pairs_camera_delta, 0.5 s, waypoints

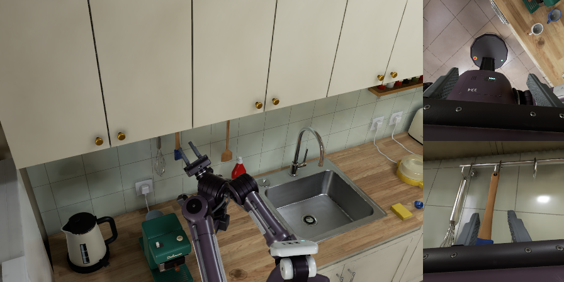R -113 28 1801, -54 -84 3, 80 -50 34, 44. L 1 291 1182, -2 81 59, 35 -55 76, 110. Camera 1489, 2 -81 -59

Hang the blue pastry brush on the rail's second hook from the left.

R: position x=+24 y=+37 z=-45 rotation rx=-8.6 ry=+5.1 rz=-7.6 grip=+26 | L: position x=+0 y=+0 z=+0 rotation rx=+0.1 ry=+0.0 rz=+0.0
